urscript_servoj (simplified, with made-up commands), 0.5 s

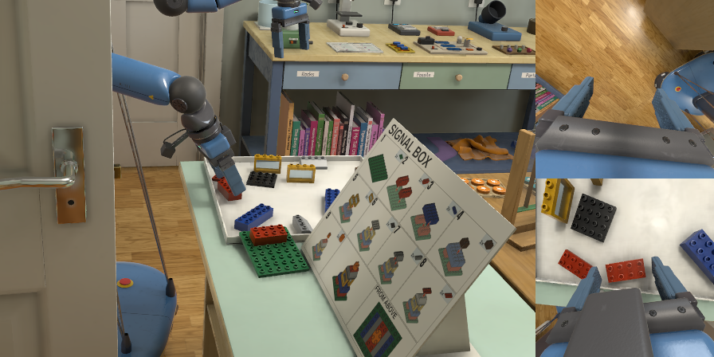R joints 15 -18 100 20 -63 -48, 395 -229 40, 40 21 -89, 46 -89 0, 83. L joints 17 13 99 2 -104 120, 521 342 197, 14 0 -99, -68 -73 -10, 94. Torso joints 773. Base. Camera 470 -1627 673, 0 91 -41, 100 3 7
right: servoj([0.2592, -0.3130, 1.7430, 0.3512, -1.0934, -0.8431])
right: rq_move(31)
left: servoj([0.2979, 0.2336, 1.7241, 0.0411, -1.8195, 2.0970])
left: rq_move(0)
set_torso([0.773])
set_base([0.000, 0.000, 0.0000])

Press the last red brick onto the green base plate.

right: servoj([0.2500, -0.2984, 1.6898, 0.3553, -1.0553, -0.8480])
right: rq_move(139)
left: servoj([0.2976, 0.2341, 1.7230, 0.0409, -1.8190, 2.0972])
set_base([0.000, 0.000, -0.0001])
